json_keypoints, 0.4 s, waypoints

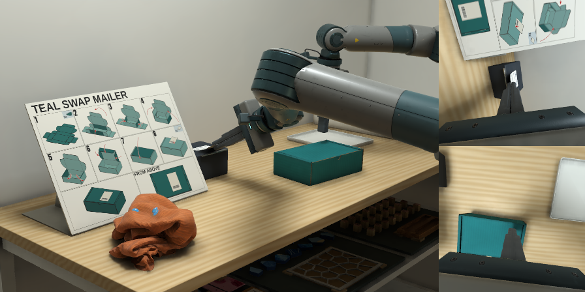R 700 -168 112, 5 -1 -100, -16 -99 0, 0. L 836 136 99, 86 -7 -50, 50 -4 86, 0. Base. Camera -262 1480 554, 61 -75 -26, -77 -63 1
{"right": {"points": [693.9, -167.2, 232.1, 702.0, -158.3, 112.3, 698.7, -178.0, 112.3]}, "left": {"points": [732.9, 145.3, 159.2, 841.3, 135.9, 107.7, 831.2, 136.7, 90.2]}, "base": [0.0, 0.0, 0.000]}

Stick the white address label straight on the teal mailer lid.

{"right": {"points": [694.2, -167.5, 231.9, 702.3, -158.5, 112.1, 699.0, -178.3, 112.1]}, "left": {"points": [726.7, 125.9, 209.8, 834.9, 115.4, 158.2, 824.9, 116.3, 140.9]}, "base": [0.1, 0.1, 0.000]}
